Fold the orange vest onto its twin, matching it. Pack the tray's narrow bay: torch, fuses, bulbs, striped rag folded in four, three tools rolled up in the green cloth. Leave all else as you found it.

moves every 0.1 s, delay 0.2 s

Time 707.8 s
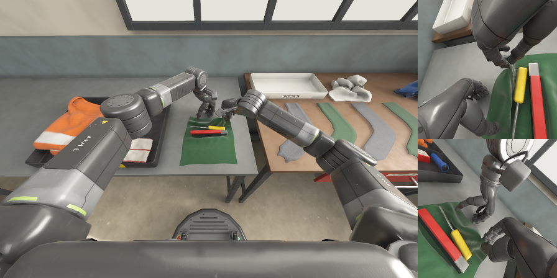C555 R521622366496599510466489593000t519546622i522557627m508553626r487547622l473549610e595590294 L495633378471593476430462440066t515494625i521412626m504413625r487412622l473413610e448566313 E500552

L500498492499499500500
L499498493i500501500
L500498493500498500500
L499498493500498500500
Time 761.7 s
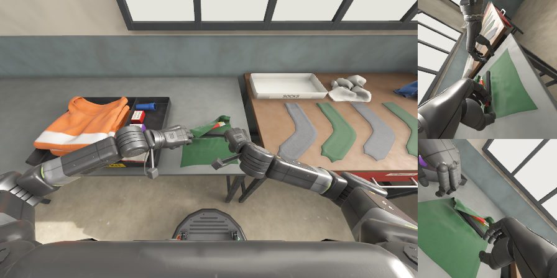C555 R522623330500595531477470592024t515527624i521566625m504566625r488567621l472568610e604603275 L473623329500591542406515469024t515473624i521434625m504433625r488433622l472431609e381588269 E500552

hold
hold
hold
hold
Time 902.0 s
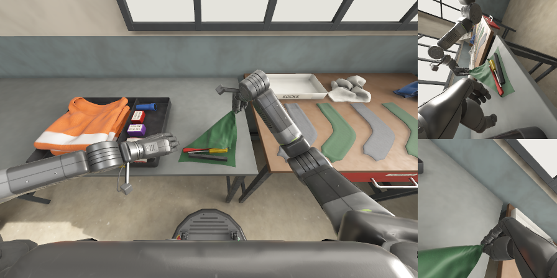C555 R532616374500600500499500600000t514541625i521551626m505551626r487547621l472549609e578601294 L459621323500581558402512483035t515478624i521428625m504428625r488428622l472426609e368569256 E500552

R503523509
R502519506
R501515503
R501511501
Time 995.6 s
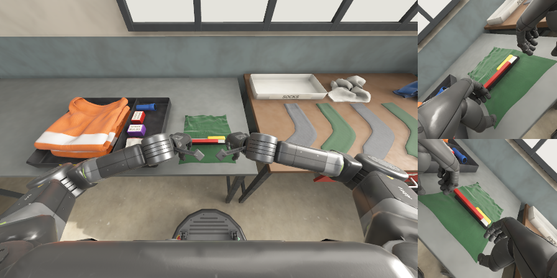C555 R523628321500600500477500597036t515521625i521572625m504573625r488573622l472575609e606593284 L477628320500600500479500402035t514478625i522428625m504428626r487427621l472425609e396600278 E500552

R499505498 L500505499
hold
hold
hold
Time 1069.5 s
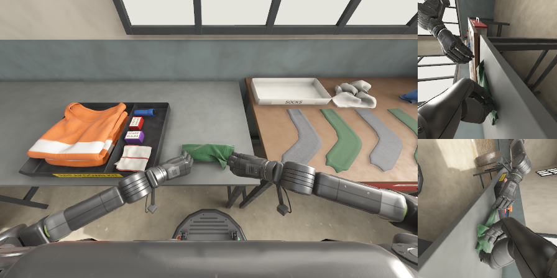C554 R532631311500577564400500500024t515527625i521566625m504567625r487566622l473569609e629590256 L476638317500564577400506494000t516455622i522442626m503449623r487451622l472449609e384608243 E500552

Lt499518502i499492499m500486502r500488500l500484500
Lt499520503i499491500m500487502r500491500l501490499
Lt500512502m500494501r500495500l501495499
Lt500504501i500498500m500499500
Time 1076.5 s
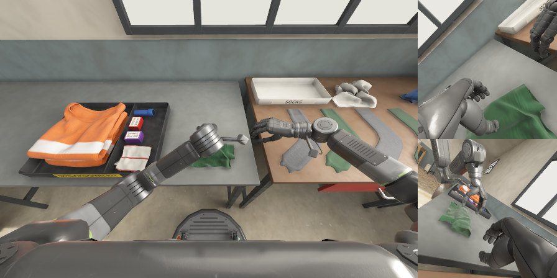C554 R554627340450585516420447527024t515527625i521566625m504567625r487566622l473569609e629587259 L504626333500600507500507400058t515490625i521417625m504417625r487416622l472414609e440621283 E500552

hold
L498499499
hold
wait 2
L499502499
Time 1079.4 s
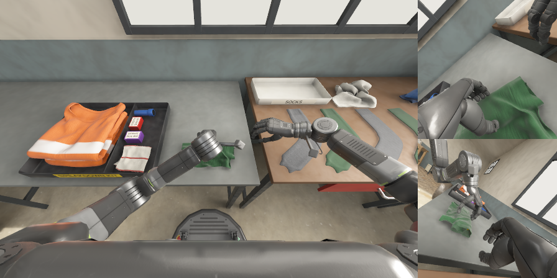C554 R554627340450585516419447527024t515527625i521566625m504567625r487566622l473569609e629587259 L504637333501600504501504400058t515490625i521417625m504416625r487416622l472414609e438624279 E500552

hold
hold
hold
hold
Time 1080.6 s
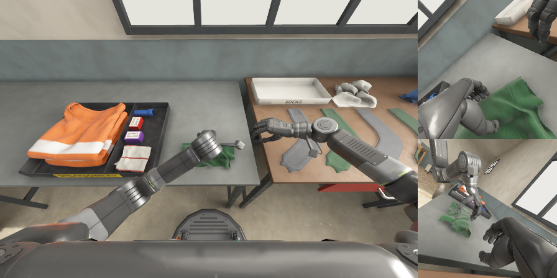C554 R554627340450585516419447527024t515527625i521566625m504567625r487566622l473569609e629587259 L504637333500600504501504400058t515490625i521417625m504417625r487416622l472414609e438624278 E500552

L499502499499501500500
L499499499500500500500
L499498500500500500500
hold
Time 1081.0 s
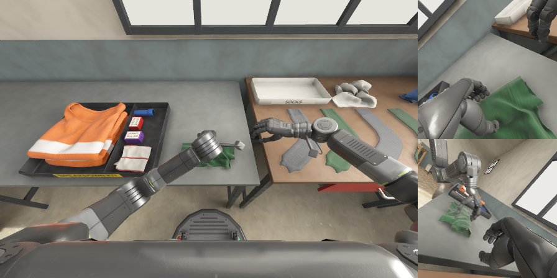C554 R554627340450585516419447527024t515527625i521566625m504567625r487566622l473569609e629587259 L504638333500600503500503400059t515490625i521417625m504416625r487416622l472414609e438624278 E500552

Lm500501500
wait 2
L499498499t500505500i500495500m500495501r500495500l501497500
L499497499t500510499i500491500m500490500r500491500l501494499
L499496498t500508500
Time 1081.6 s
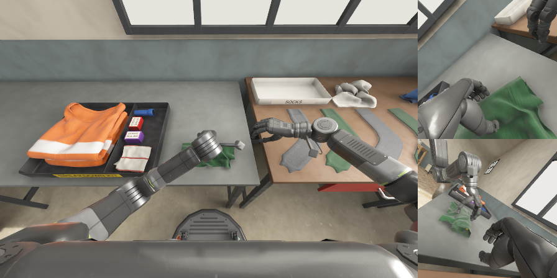C554 R554627340450585516419447527024t515527625i521566625m504567625r487566622l473569609e629587259 L504637333500600504500504400059t515490625i521417625m504416625r487416622l472414609e438624279 E500552

L499495498m500496500l500496499
L499496497l499497499
L499498496
L499499495
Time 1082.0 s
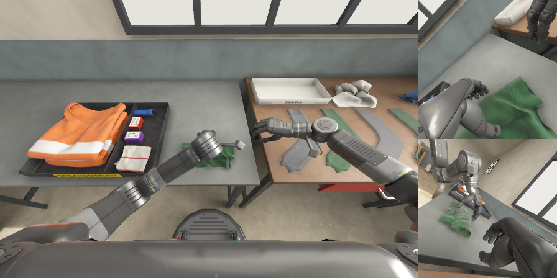C554 R554627340450585516419447527024t515527625i521566625m504567625r487566622l473569609e629587259 L504636332500600504500504400077t515499624i521408625m504407626r487407622l473407608e438624279 E500552

L499500496
L499500497
hold
hold
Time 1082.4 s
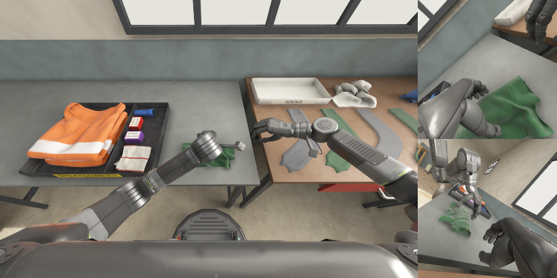C554 R554627340450585516419447527024t515527625i521566625m504567625r487566622l473569609e629587259 L504636331500600504500504400077t515499625i521408625m504407626r487407622l472407608e438624278 E500552

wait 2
L499500500
L499501500
L499503500
L499503500
L499503500
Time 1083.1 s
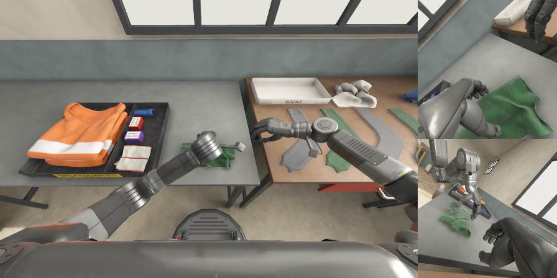C554 R554627340450585516419447527024t515527625i521566625m504567625r487566622l473569609e629587259 L504636331500600504500504400077t515499625i521408625m504407626r487407622l472407608e438624278 E500552

L499503500
L499503499500500501500
L500503499
L500503500
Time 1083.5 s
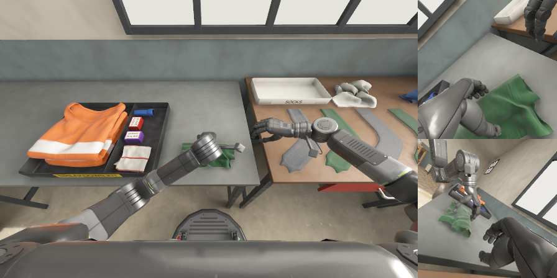C554 R554627340450585516419447527024t515527625i521566625m504567625r487566622l473569609e629587259 L504638331500600504500504400077t515499625i521408625m504407626r487407622l472407608e437625277 E500552

L499503500
L499503500
L499503500
L499503500m500501499
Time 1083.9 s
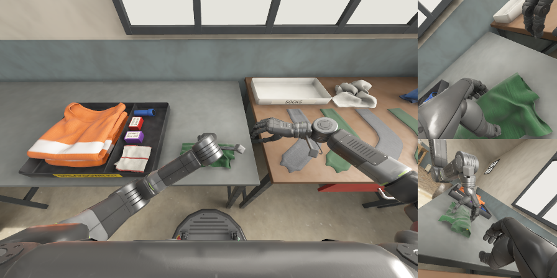C554 R554627340450585516419447527024t515527625i521566625m504567625r487566622l473569609e629587259 L504640331499600503500503400077t515499625i521408625m504407626r487407622l472407608e437625277 E500552

L499503499
L499502499
hold
hold
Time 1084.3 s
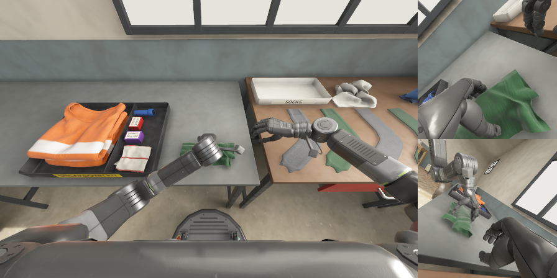C554 R554627340450585516419447527024t515527625i521566625m504567625r487566622l473569609e629587259 L504641331499600504500504400077t515499625i521408625m504408625r487407622l472407608e437625276 E500552

Lm500500501
hold
Lt500499500i500502500m500502500r500501500l500502501
Lt500496500i500505500m500505500r500504500l500505501
L499500500500500499500i500505500l500505501
Lt500496500i500505500m500505500r500505500l500506500
Lt500496500i500505500m500505500r500505500l500505500
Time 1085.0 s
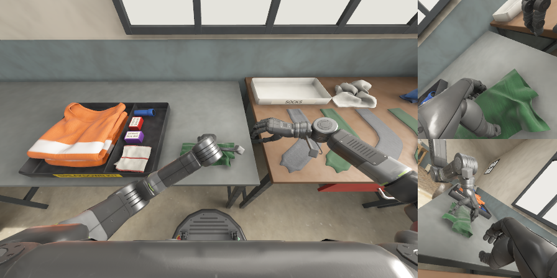C554 R554627340450585516419447527024t515527625i521566625m504567625r487566622l473569609e629587259 L504641331499600503500503400072t515497624i521411625m504410625r487410622l473411609e437625276 E500552

Lt500496500i500505500m500505500r500505500l500505500
Lt500495500i500505500m500505500r500505500l500506500
Li500505500m500505500r500505500l500505500
Lt501495500i500505500m500505500r500505500l500505500
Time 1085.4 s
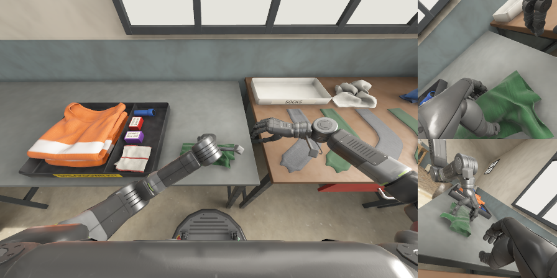C554 R554627340450585516419447527024t515527625i521566625m504567625r487566622l473569609e629587259 L504641331500600503500503400064t514494624i521416625m504414626r487416622l472418609e437625276 E500552

Li500505500m500506499r500505500l500505500
Lt500499500i500505500r500505500l500505500
Lr500505500l500505500
Lt500498500i500505500m500500499r500505500l500505500
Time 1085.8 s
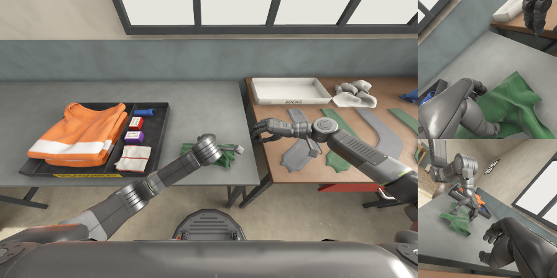C554 R554627340450585516419447527024t515527625i521566625m504567625r487566622l473569609e629587259 L504641331500600503500503400063t515495624i521418625m504416626r487422622l472425609e437625276 E500552

Li500505500m500499500r500506500l500505500
Li500505500r500506500l500505500
Lr500506499l500505500
Li500505500r500507499l500505500
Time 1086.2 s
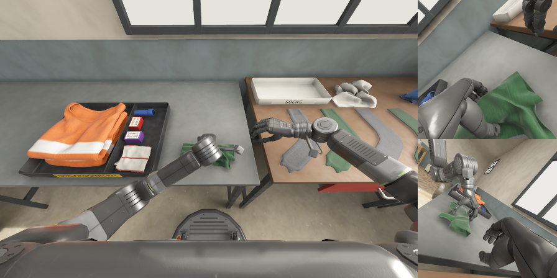C554 R554627340450585516419447527024t515527625i521566625m504567625r487566622l473569609e629587259 L504641331500600503500503400064t515498624i521420626m504417625r487426622l472431609e437625276 E500552

Lt500496501i500505500r500502499l500505500
Li500505500l500505500
Lt500497500i500506499l500505500
Lt500495500i500503499m500501500r500498500l500488501
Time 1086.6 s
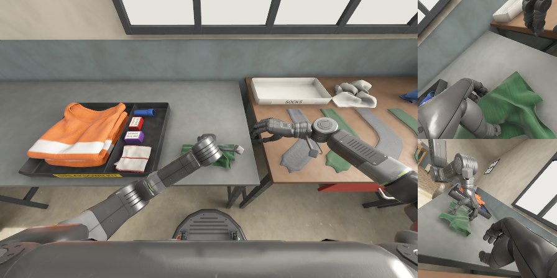C554 R554627340450585516419447527024t515527625i521566625m504567625r487566622l473569609e629587259 L504641331500600503500503400065t515499624i521421626m504417625r487428622l472437609e437625276 E500552

Lt500489500i500505499m500502499l501483500
Lt501484500i500508499m500503499
Lt501483500i500509499m500503500r501501500
Lt501483500i500510499m500503500r501502500l500499500
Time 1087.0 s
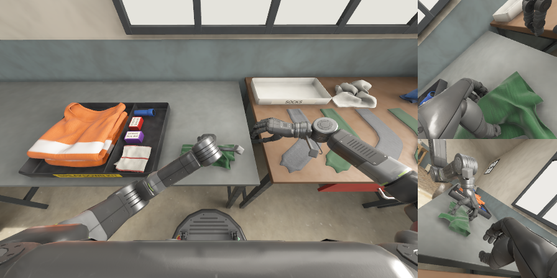C554 R554627340450585516419447527024t515527625i521566625m504567625r487566622l473569609e629587259 L504641331500600503500503400064t515498624i521421625m504418625r487426622l472429610e437625276 E500552

Li500511499m500503500l500501500
hold
hold
Lt501481500i499512499m500504500r500503499
Lt501475499i499515498m500505500
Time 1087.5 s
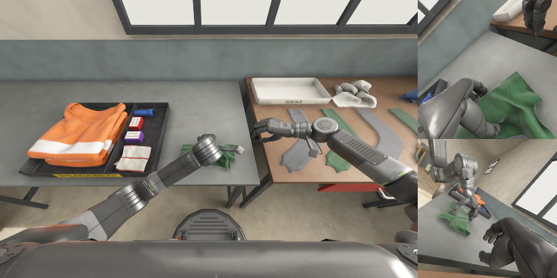C554 R554627340450585516419447527024t515527625i521566625m504567625r487566622l473569609e629587259 L504641331500600503500503400061t515496624i521421626m504419625r488426622l473424609e437625276 E500552

Lm500505499
Lt501475498
hold
hold
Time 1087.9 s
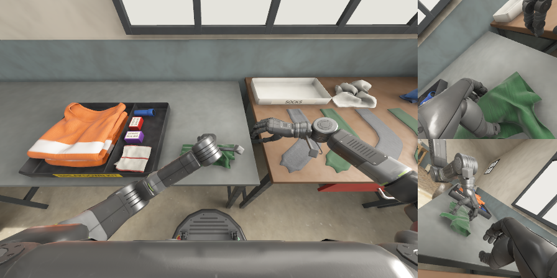C554 R554627340450585516419447527024t515527625i521566625m504567625r487566622l473569609e629587259 L504641331500600503500503400061t515496624i521421626m504419625r488427621l473424609e437625276 E500552

hold
hold
hold
hold
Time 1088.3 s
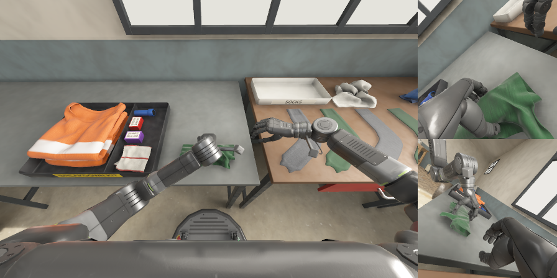C554 R554627340450585516419447527024t515527625i521566625m504567625r487566622l473569609e629587259 L504641331500600504500504400061t515496624i521421626m504419625r488427621l473424609e437625276 E500552

L499500500m500506499
L499499500
L499498500
L499497500
L499496500
L499495500r500502500
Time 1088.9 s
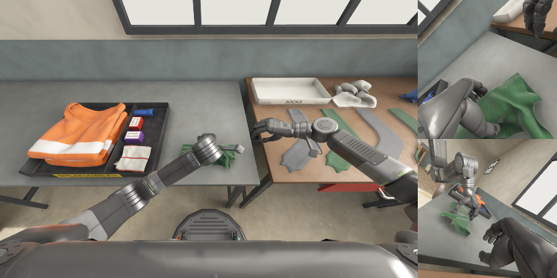C554 R554627340450585516419447527024t515527625i521566625m504567625r487566622l473569609e629587259 L504640331500600503500503400061t515496624i521420626m504419625r488427621l473424609e437625276 E500552

L499495500500500500500
L500494500r500502500
Lr500501500
hold
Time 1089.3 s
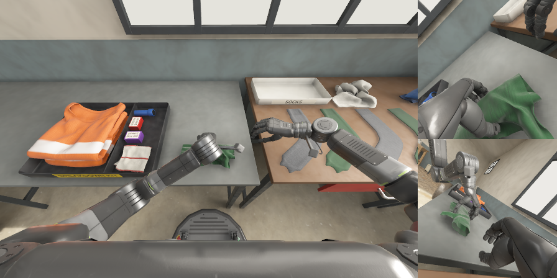C554 R554627340450585516419447527024t515527625i521566625m504567625r487566622l473569609e629587259 L504639331500600503500503400061t515496624i521420626m504419625r488428621l473424609e437625277 E500552

hold
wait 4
L499497499
L499496499
L499495499
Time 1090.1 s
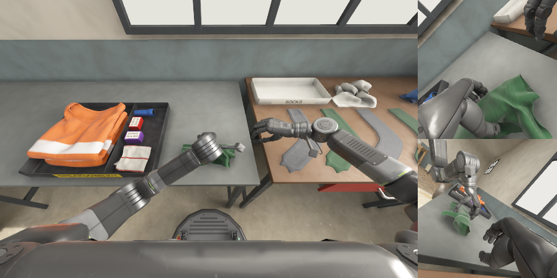C554 R554627340450585516419447527024t515527625i521566625m504567625r487566622l473569609e629587259 L504638331500600503500503400061t515496624i521420626m504419625r488428621l473424609e438625277 E500552

L499494499
L499493499
L499494500501499500500
L499495500
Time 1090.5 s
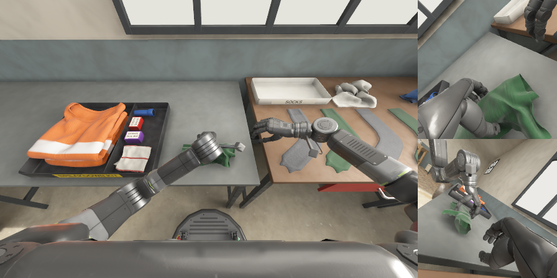C554 R554627340450585516419447527024t515527625i521566625m504567625r487566622l473569609e629587259 L504637331500600503500503400061t514496624i521420626m504418625r488428621l473424609e438624277 E500552

L499495499t502475498
L499495499
L499495499
hold
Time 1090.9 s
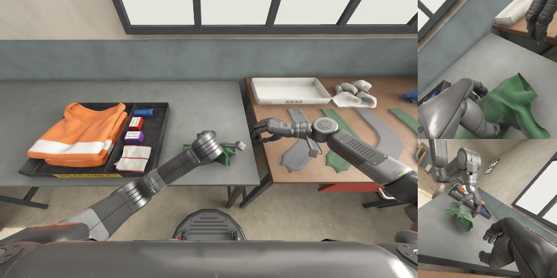C554 R554627340450585516419447527024t515527625i521566625m504567625r487566622l473569609e629587259 L504635331500600503501503400061t514496624i521420626m504418625r488428621l473424609e439624278 E500552

L499497499501500500500
hold
hold
hold
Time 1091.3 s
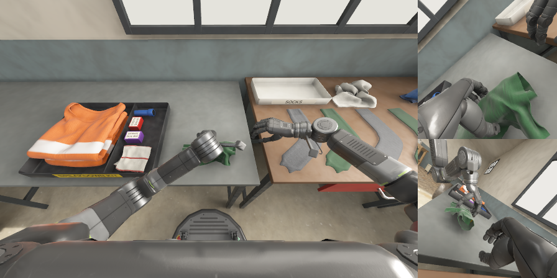C554 R554627340450585516419447527024t515527625i521566625m504567625r487566622l473569609e629587259 L504635331500600504501504400061t514495624i521420626m504418625r488428621l473424609e439624278 E500552

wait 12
L500497500500500502500
L500497500500500504500
L501497500501500505500
L500497499501500505500
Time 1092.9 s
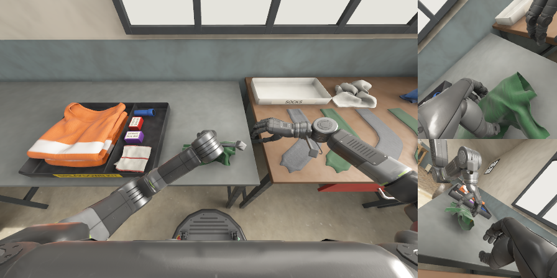C554 R554627340450585516419447527024t515527625i521566625m504567625r487566622l473569609e629587259 L504634331497600503501503400062t514495624i521420626m504418625r488428621l473424609e440623279 E500552

L500496500500500505500
L500496500500500505500
L500497499500500505500
L500497499501500505500
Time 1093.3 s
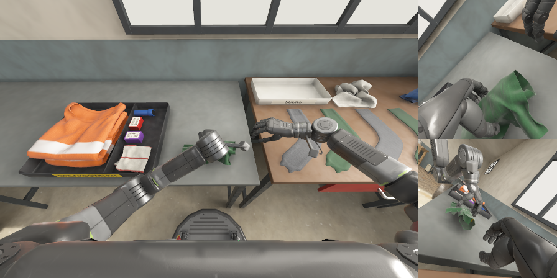C554 R554627339450585516419447527024t515527625i521566625m504567625r487566622l473569609e629587259 L504634331491600503500503400062t514495624i521420626m504418626r488428621l473424609e441623281 E500552

hold
hold
hold
Li500516497r500499500
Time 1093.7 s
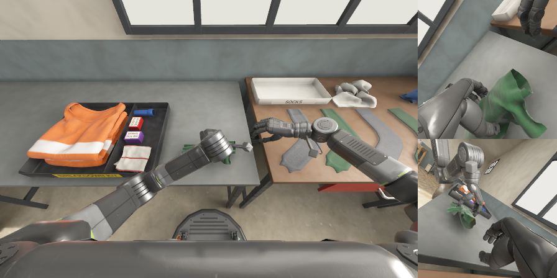C554 R554627339450585516419447527024t515527625i521566625m504567625r487566622l473569609e629587259 L504634331486599504500504400062t514495624i521420626m504418625r488429621l473424609e443621282 E500552

hold
hold
Lr500501500
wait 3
Rt504502500i500505501m500501500 Lr500499500
Rt528514497i502525500m500513504r500506501l500501500
Rt547533485i503547493m500540503r498527502l496511500
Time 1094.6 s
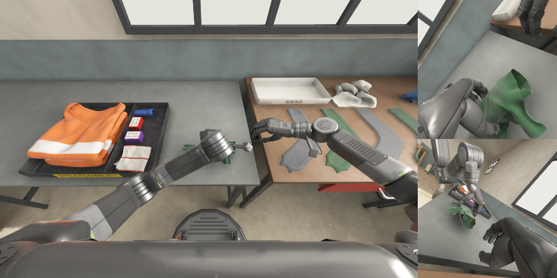C554 R554627340450585516419447527024t515527625i521566626m504567625r487566622l473569609e629587259 L504634331486599504500504400062t514495624i521420626m504418625r488429621l473424609e443621283 E500552

Rt545550469i505564475m500568489r497555493l491530494 Lr500501500
Rt519556458i504548475m501562479r496564478l489543483
Rt493545464i502523484m501542475l493534482
Rt490523480i501506494l497520485
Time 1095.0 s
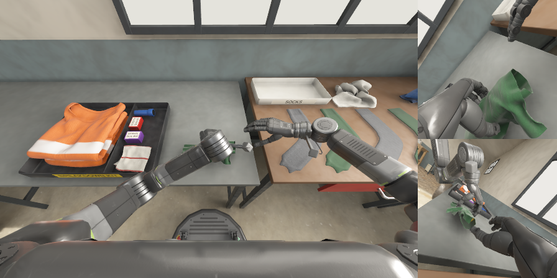C554 R554627340450585516419447527043t569568603i525627612m504624624r485610621l466591607e629587259 L504634331486599504500504400062t514495624i521420626m504418625r488428621l473424609e443621282 E500552

Rt491510492i500503496m500508492r499509491l499510490 Lr500499500
Rt494505497l499506494
R499499499i500503496
R499498498500499498500t497501501 L500498499500500499500r500501500
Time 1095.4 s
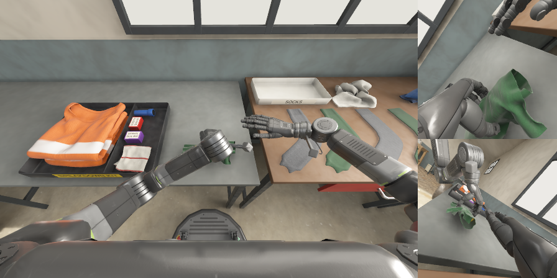C554 R554627340450585516419447527029t558603574i526642599m505653603r482644598l461621586e629587259 L504634331486599504500504400062t514495624i521420626m504418625r488428621l473424609e443621283 E500552

R498498496499498497500t499500501
R497497494499497496500t501499500
R497497493499497495500 L499499500501500499500
R496497492498496493500t499500500 L499499500501500498500r500499500
